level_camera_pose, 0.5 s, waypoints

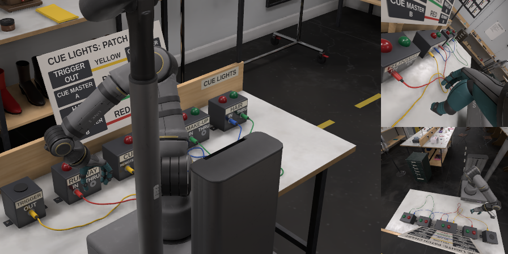R -269 980 1339, -5 100 0, 76 3 65, 45, tips 12 11 104, 18 68 105, 3 68 105. Base. Camera 1120, 0 51 86, 100 0 0
R433745585495600500576503565045t500500500i500500500m500500500 B500500500

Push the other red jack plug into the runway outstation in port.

done
